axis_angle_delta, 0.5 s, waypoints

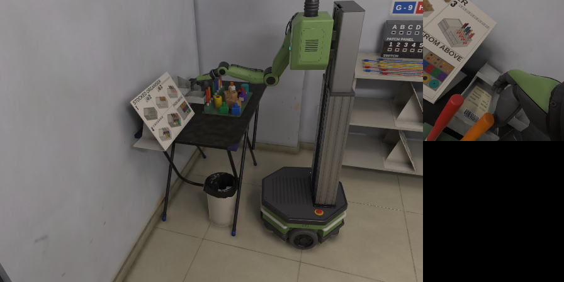R 655 -253 802, 32 -6 -95, 93 -17 32, 70, tips 15 4 125, 24 89 126, 6 89 125, -10 40 66. Base. Camera 247 1625 1628, 16 -83 -53, -99 -15 -6

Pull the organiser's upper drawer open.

position: -0.5 0.0 -0.2; rotation: 0.21 0.94 -0.26 2.7; gripper: 7.0; thumb: 0.0 0.0 -0.1; index: 0.0 0.0 0.0; middle: 0.0 0.0 0.0; ring: 0.0 0.0 0.0
base: 0.0 0.0 0.0
